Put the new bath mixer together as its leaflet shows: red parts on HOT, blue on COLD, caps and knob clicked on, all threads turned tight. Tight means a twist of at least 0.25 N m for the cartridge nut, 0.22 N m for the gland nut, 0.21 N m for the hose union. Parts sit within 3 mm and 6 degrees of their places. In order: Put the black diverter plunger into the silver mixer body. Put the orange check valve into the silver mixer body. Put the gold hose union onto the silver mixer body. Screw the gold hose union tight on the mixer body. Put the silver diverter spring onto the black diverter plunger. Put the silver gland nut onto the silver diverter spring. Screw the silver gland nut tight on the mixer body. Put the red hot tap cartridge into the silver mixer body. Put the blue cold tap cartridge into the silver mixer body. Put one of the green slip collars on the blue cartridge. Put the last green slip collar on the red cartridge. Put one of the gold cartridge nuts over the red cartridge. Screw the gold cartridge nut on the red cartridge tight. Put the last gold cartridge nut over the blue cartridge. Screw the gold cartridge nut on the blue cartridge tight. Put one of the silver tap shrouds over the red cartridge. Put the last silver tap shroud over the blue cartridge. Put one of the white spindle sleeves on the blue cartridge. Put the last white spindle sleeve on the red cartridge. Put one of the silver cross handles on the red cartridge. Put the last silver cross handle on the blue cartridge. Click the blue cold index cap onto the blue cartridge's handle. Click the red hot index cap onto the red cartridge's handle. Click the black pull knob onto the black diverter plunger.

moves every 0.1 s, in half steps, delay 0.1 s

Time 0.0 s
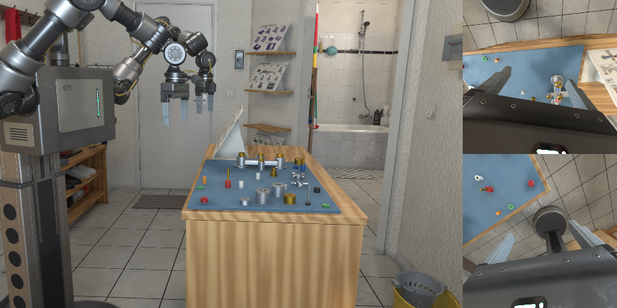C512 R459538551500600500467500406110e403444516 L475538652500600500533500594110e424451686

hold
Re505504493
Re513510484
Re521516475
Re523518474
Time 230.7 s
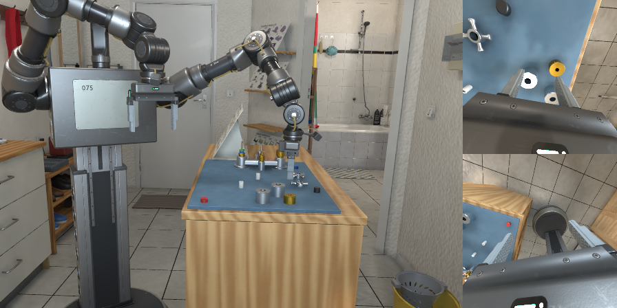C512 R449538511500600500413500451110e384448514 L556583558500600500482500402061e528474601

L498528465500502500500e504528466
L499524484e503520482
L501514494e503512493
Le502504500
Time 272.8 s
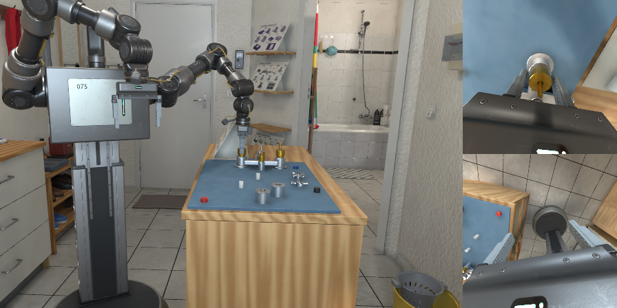C512 R434538524500600500410500456110e370448531 L517586672500600500492500600050e483477705

hold
hold
hold
L500500500500504500460
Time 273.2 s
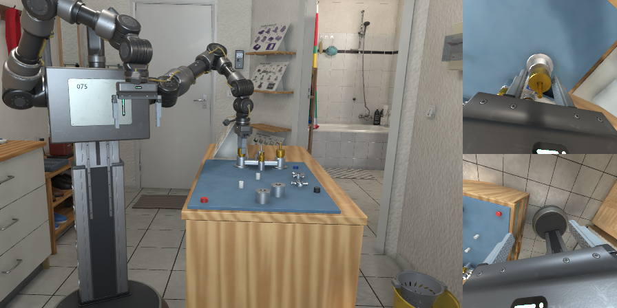C512 R434538524500600500410500456110e370448531 L517586672500600500476500597050e483477705

L500500500500512500460
L500500500500548500460
L500500498500586500460
L500500498500612500500e502498498
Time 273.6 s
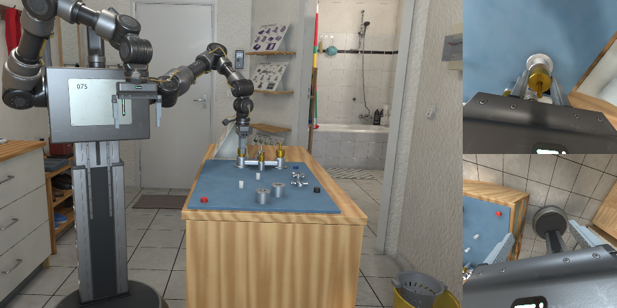C512 R434538525500600500410500456110e370448531 L517586673500600500494500600041e483477705

L500500498500620500500
L500500498500620500500
L500500498500620500500
L499500496500622500500
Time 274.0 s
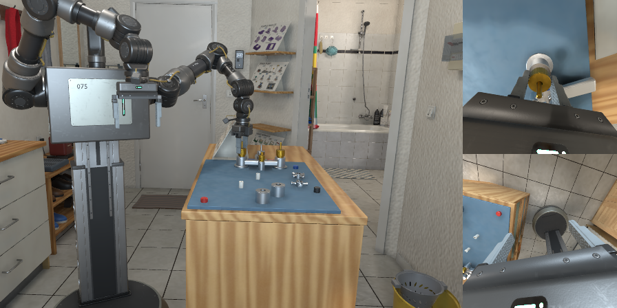C512 R435538525500600500410500456110e370448531 L517586673500600500565500576040e484476704

L499500496498620500500
L499500496498620500500e500498498
L497500496498620502500
L497500494498622502500
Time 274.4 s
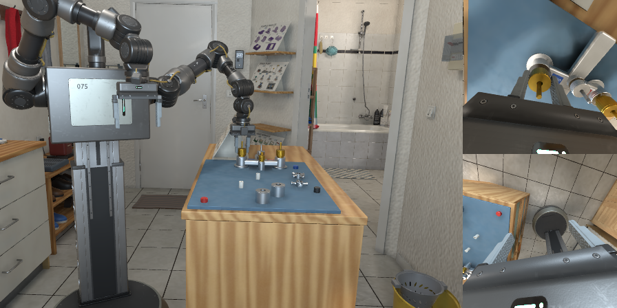C512 R435538525500600500410500456110e370448531 L518586673500600500600500509040e484474703

L497500494498622502500
L495500493500622502500e503498496
L495500495500622502500
L495500495500620502500
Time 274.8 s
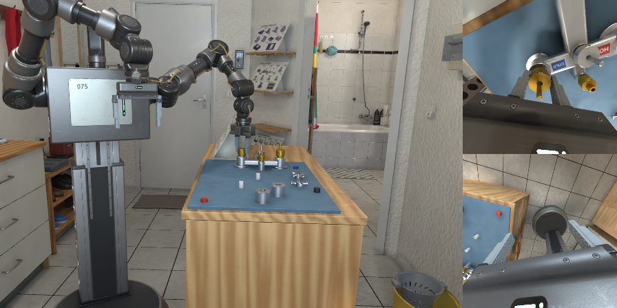C512 R435538525500600500410500456110e370448531 L518587673500600500576500435040e484473702

L493500495500620502500
L493500495500620502500
L492500497500622502500
L492500497500622502500
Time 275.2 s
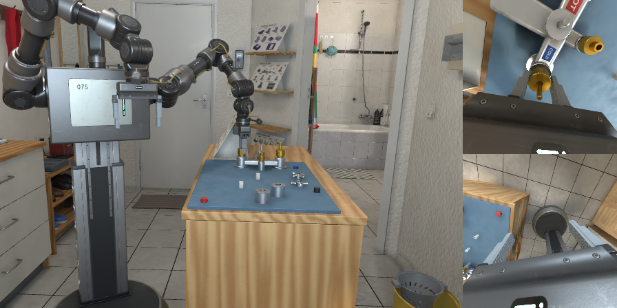C512 R435538525500600500410500456110e370448531 L518587673501600500509500400040e485472701

L492500497500622502500e504498497
L492500499500620502500e502498498
L492500499500620502500e504498497
L494500499500620502500e505496495
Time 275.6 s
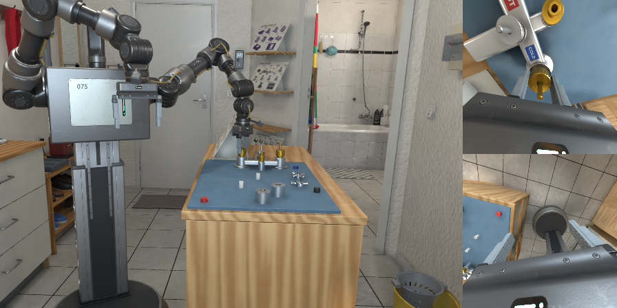C512 R435538524500600500410500456110e370448531 L518587672501600500436500423040e485472701

L494500501502618502500
L494500501502600502500
L496500501502580502500
L496500501500560502500
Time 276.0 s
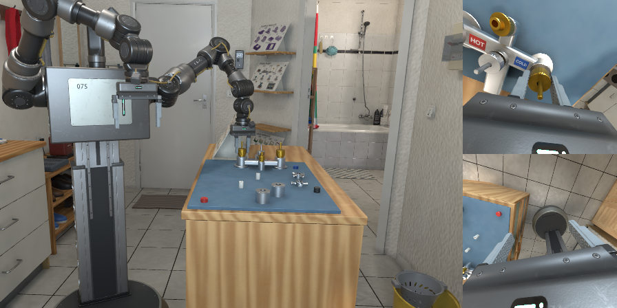C512 R435538524500600500410500456110e370448531 L518587672500600500402500483041e486471699

L496500499500544502500
L496500499500526500500
L496498499500512500500
hold
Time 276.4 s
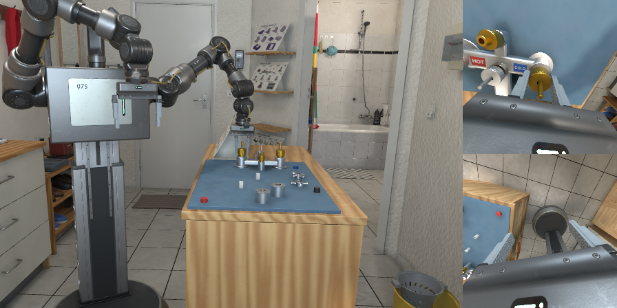C512 R435538525500600500410500456110e370448531 L518587672500600500400500508040e486470699

hold
hold
L496498499500508502500
L496498499500516502500
L496498497500522502500
